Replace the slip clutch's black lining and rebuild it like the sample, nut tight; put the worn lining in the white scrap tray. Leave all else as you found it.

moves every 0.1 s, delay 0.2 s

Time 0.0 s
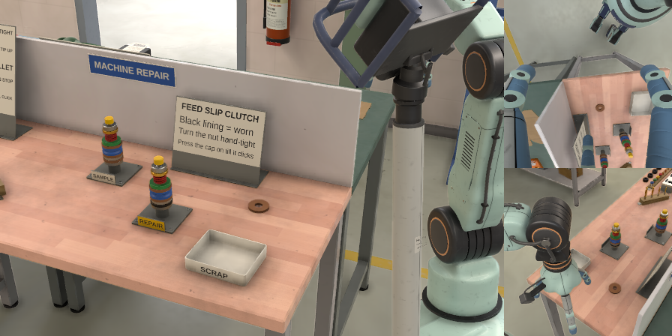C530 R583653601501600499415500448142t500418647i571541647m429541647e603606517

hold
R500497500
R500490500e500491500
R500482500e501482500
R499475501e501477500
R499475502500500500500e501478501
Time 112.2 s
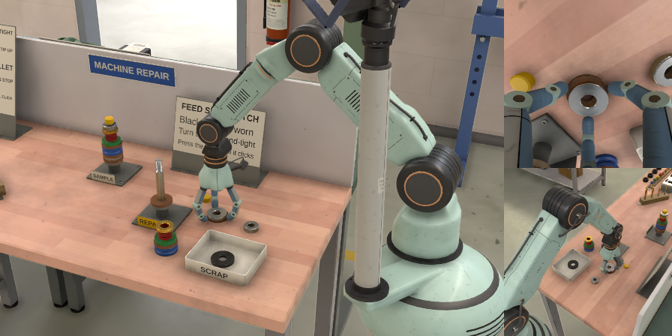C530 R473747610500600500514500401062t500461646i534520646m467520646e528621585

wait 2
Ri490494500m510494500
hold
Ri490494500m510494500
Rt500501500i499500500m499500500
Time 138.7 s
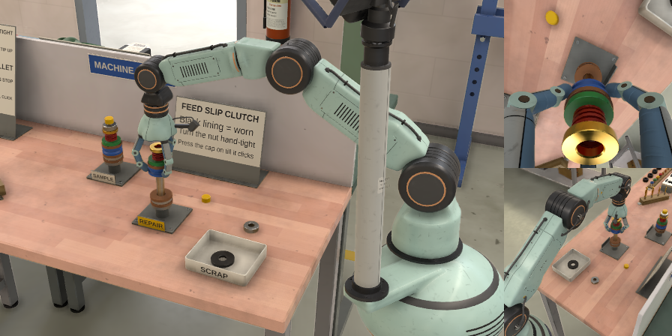C530 R437714611500600500459500409050t500468646i529517646m472517646e517632580

R501516500500483500500
R501516500500484500500
R501516500500485500500
R501513500501487500500
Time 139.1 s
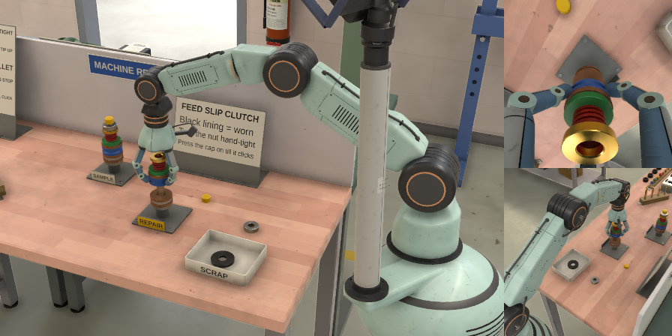C530 R437721611500600500484500401050t500468646i529517646m472517646e516634581

R501510500501489500500
R501507500500494500500
R501506500
hold
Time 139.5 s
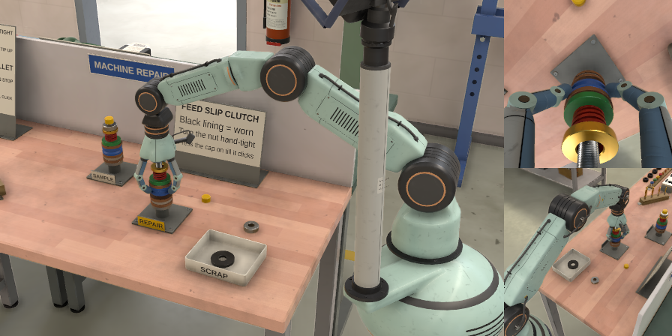C530 R437727611500600500503500400050t500468646i529517646m472517646e515636582

hold
R501498500
hold
R501500500t500522491i472481485m527483485
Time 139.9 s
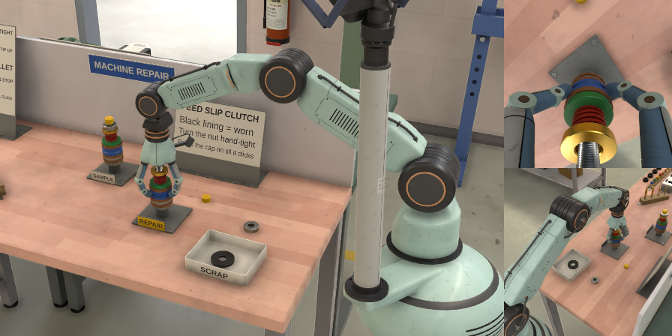C530 R437729611500600500503500400050t500468646i529517646m472517646e515637582

Rt500508498i490493497m510494497
Rt500499500i501500500m499500500
Rt500497500i503502500m498502500
Rt500496500i504502500m497503500
Rt500494500i505503500m495503500
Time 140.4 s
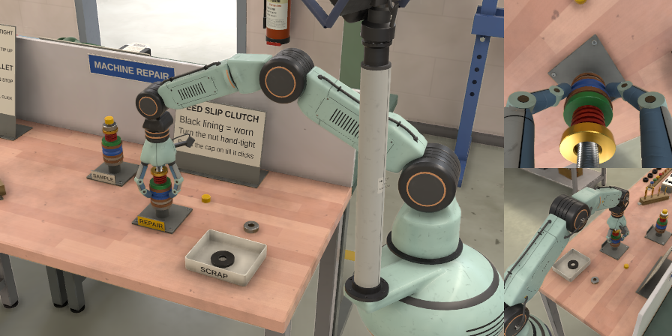C530 R438729611500600500503500400056t500465646i532518647m469518647e515637582

Ri504502500m495503500
Rt500497500i502501500m497501500
R500498500
R500491500
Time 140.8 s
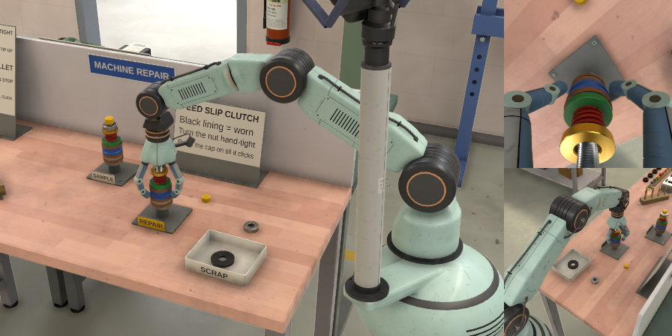C530 R438729611500600500503500400065t500460646i535520647m465521646e515637582

R500482500
R500470500
R500460500
R501455499
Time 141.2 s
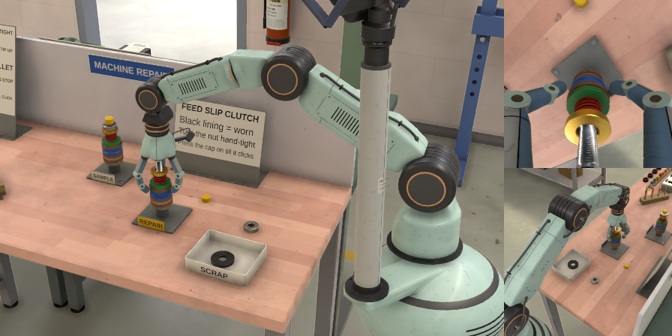C530 R438722611500600500503500400065t500460646i535520647m465521646e516634581

R501457499
R504463499
R509471498
R523481495
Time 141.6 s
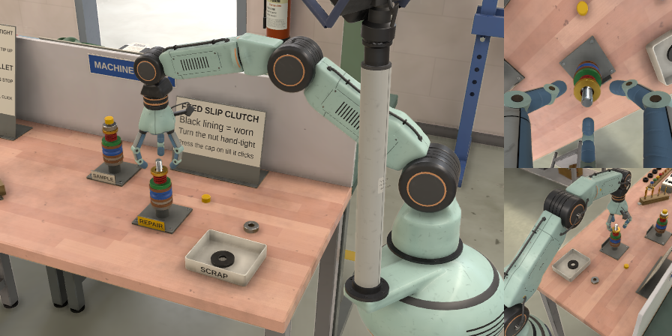C530 R439702610500600500503500400065t500460646i535520647m465521646e519628580

R537491491500499500500
R547498489
R552503488
R552508488
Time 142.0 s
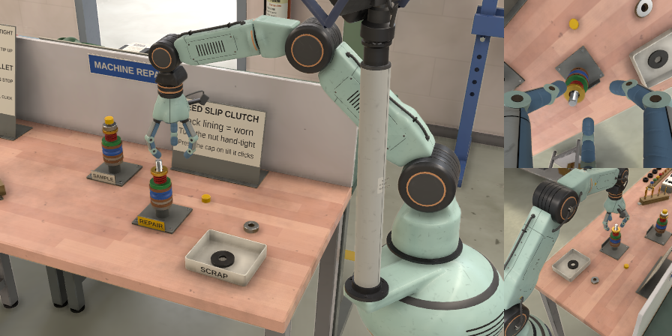C530 R456698606499600500504500400065t500460646i535520647m465521646e532613576

R551513488
R549518489
R546523489
R542530490
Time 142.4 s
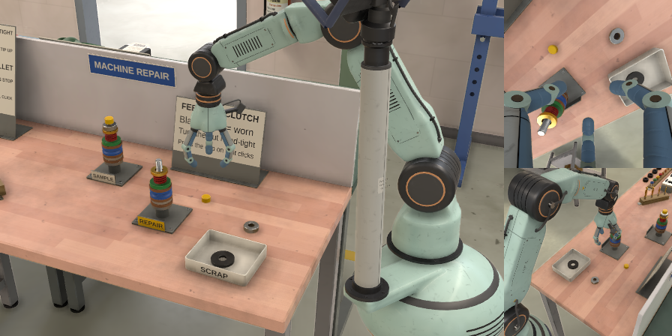C530 R477705601499600500504500400065t500460646i535520647m465521646e548601572

R537537491
R530542493
R524547495
R516549497500499499500
